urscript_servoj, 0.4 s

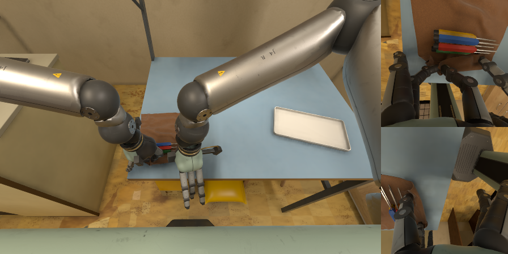R joints 105 10 -112 124 -59 5 7, 327 13 27, -10 8 -99, -96 -25 7, 126, tips 0 -76 145, 23 102 129, 0 74 147, -23 103 129. L joints 105 40 -116 138 -63 -12 -79, 375 126 32, 12 -15 -98, 11 -98 16, 0, tips 0 0 143, 23 -84 143, 0 -16 145, -23 -86 142. Torso joints 679. Base. Camera 127 0 575, 57 -1 -82, -1 -100 0
servoj([1.8280, 0.1693, -1.9597, 2.1602, -1.0365, 0.0843, 0.1272]) # right
rq_move(0) # right
set_thumb([0.000, -0.076, 0.145]) # right
set_index([0.023, 0.102, 0.129]) # right
set_middle([0.000, 0.074, 0.147]) # right
set_ring([-0.023, 0.103, 0.129]) # right
servoj([1.8290, 0.6901, -2.0217, 2.4100, -1.0976, -0.2108, -1.3824]) # left
rq_move(255) # left
set_thumb([0.000, 0.000, 0.143]) # left
set_index([0.023, -0.084, 0.143]) # left
set_middle([0.000, -0.016, 0.145]) # left
set_ring([-0.023, -0.086, 0.142]) # left
set_torso([0.679])
set_base([0.000, 0.000, 0.0000])

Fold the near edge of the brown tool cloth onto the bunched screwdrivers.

servoj([1.8243, 0.1688, -1.9596, 2.1730, -1.0367, 0.0743, 0.1384]) # right
set_thumb([0.000, -0.021, 0.128]) # left
set_index([0.023, -0.088, 0.139]) # left
set_middle([0.000, 0.018, 0.125]) # left
set_ring([-0.023, -0.089, 0.139]) # left
set_base([0.000, 0.000, 0.0003])
